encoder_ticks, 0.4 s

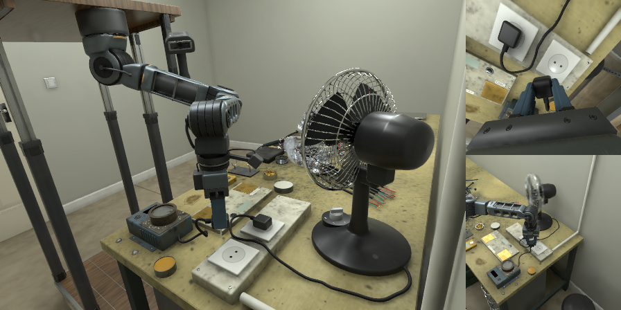R joints -31 68 85 92 -69 -94 79, 861 -132 850, -1 -2 -100, 67 -74 1, 35. Torso joints 328. Camera 1217 -489 1165, -61 73 -32, 78 61 -10
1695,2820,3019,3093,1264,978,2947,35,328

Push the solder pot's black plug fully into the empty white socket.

1737,2857,3042,3022,1236,1022,3281,0,329
